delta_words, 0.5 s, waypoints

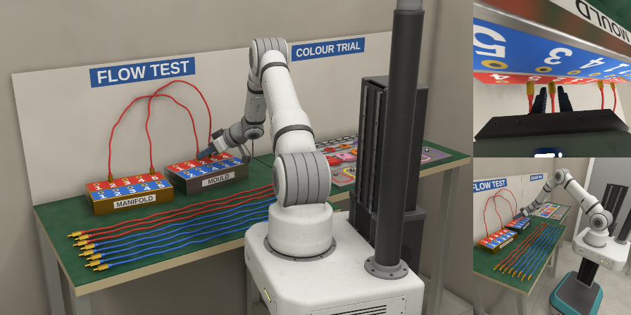R -129 647 1767, -77 54 34, -41 0 -91, 21. Base. Camera 1532, -1 35 94, 100 2 0

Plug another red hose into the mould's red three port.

R right 90 up 19 near 39 tipaway 1 ccw 10 tipright 27 B500500500
